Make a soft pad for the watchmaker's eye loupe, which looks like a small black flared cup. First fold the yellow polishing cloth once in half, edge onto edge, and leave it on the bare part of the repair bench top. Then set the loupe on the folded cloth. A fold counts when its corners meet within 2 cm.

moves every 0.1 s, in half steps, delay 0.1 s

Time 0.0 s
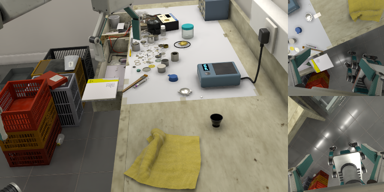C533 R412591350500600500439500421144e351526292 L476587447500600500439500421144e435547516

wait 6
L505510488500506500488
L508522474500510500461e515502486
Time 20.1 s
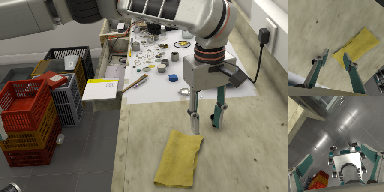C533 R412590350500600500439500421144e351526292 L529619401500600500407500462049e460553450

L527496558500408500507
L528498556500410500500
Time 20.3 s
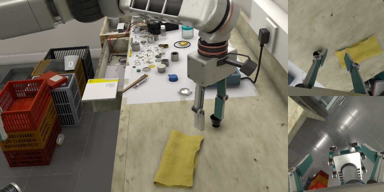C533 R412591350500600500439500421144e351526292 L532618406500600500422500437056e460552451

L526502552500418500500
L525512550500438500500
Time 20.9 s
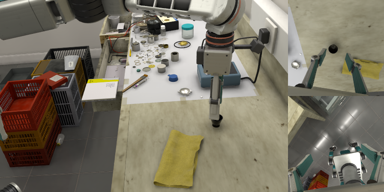C533 R412590350500600500439500421144e351526292 L538621420500600500471500404063e460554452

L505508509
hold
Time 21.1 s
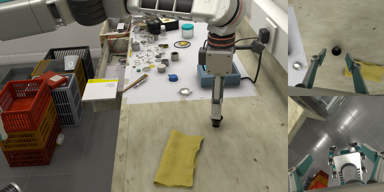C533 R412591350500600500439500421144e351526292 L540622423500600500472500404063e461555452

hold
hold
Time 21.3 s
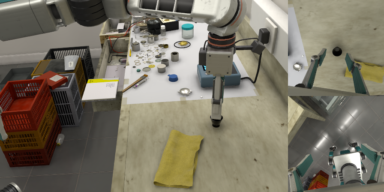C533 R412590350500600500439500421144e351526292 L540623423500600500472500404063e461555452

L499512498
L499524498500500500493
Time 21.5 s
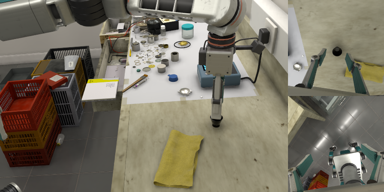C533 R412590350500600500439500421144e351526292 L540623423500600500472500404063e461555452

L498538497
L498546497500500500490
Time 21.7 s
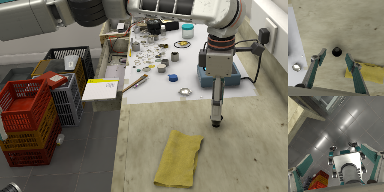C533 R412590350500600500439500421144e351526292 L540624423500600500472500404063e461556452

L498544497
L499534498
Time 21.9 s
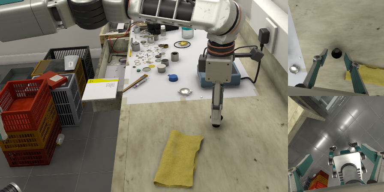C533 R412591350500600500439500421144e351526292 L540628422500600500472500404054e461558452

hold
L500508500
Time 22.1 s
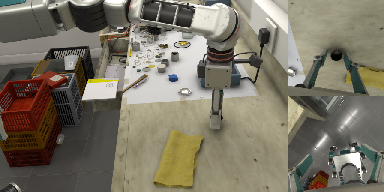C533 R412591350500600500439500421144e351526292 L539632422500600500472500404053e461560452

hold
hold
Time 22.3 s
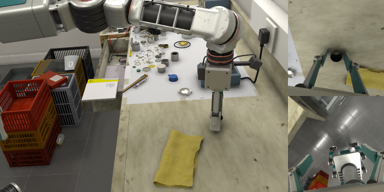C533 R412590350500600500439500421144e351526292 L539633422500600500472500404053e461560452

L500500500500500500476
hold
hold
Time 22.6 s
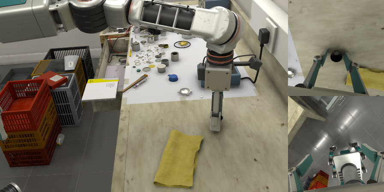C533 R412590350500600500439500421144e351526292 L539633422500600500472500404053e461560452

hold
hold
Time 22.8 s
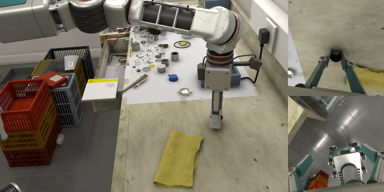C533 R412590350500600500439500421144e351526292 L539633422500600500472500404032e461560452

hold
L500492500500500500496
L500478500
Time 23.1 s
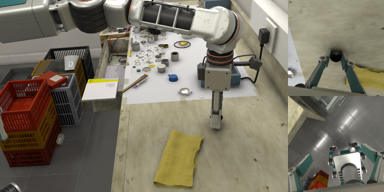C533 R412590350500600500439500421144e351526292 L539633422500600500472500404032e461560452

L497458495
L488442486e501462509
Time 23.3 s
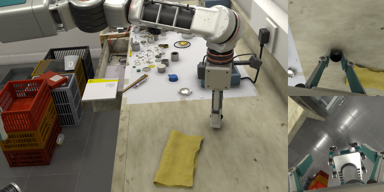C533 R412591350500600500439500421144e351526292 L539631422500600500472500404032e461560452

L470446469e499454522
L451462448e498454529
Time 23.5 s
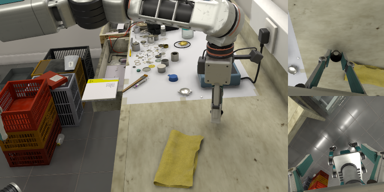C533 R412590350500600500439500421144e351526292 L539627421500600500472500404032e461557453

L433482428499500503500e496466530
L425494419
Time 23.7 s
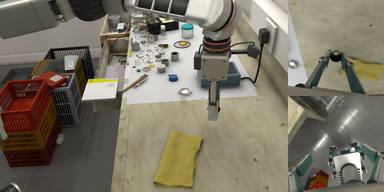C533 R412590350500600500439500421144e351526292 L535622417501600501472501404032e460552456

L423498415
L423498415
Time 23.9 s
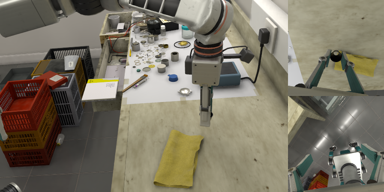C533 R412591350500600500439500421144e351526292 L528622410500600501472501404032e460550459

L429504421
L438514432
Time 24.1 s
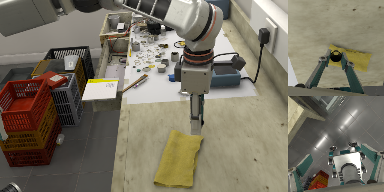C533 R412590350500600500439500421144e351526292 L521622402500600501472501404032e460548459

L456524452
L475530473
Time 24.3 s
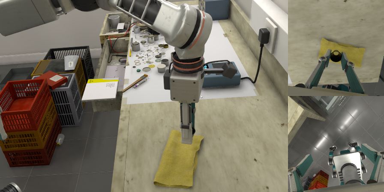C533 R412590350500600500439500421144e351526292 L516622396500600501472500404032e460547458

L490528490
hold
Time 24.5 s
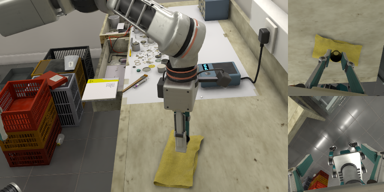C533 R412591350500600500439500421144e351526292 L513625392500600501472500404032e460548457

hold
L500500500
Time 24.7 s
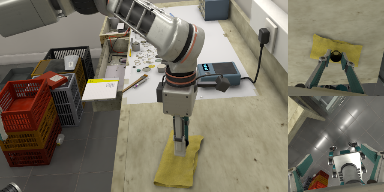C533 R412591350500600500439500421144e351526292 L512627392499600500472500404032e460549457

hold
hold
L500514500
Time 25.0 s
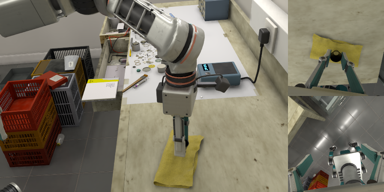C533 R412590350500600500439500421144e351526292 L512627392499600500472500404032e460549457

L500524500
L500528500e500506496
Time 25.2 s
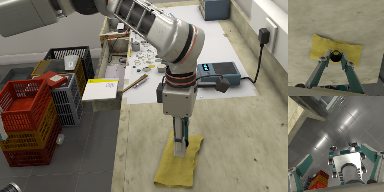C533 R412590350500600500439500421144e351526292 L512628392499600500472500404032e460549457

L502522499
L500514500
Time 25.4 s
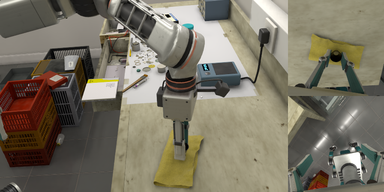C533 R412591350500600500439500421144e351526292 L512631392499600500472500404032e460551456

hold
hold
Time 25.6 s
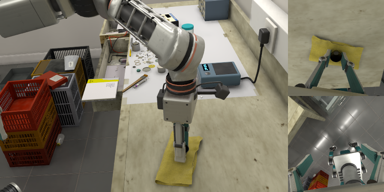C533 R412590350500600500439500421144e351526292 L512632392499600500472500404032e460551456

hold
hold
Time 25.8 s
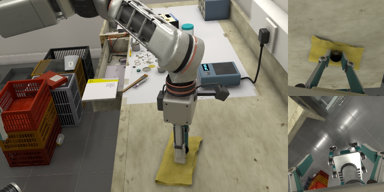C533 R412591350500600500439500421144e351526292 L512633392499600500472500404032e460551456

L500498500
hold
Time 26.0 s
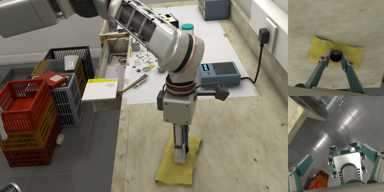C533 R412590350500600500439500421144e351526292 L512632392499600500472500404032e460551456

L500500500500500500528
hold
hold
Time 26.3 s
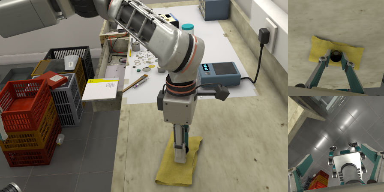C533 R412591350500600500439500421144e351526292 L512632392499600500472500404032e460551456

hold
hold
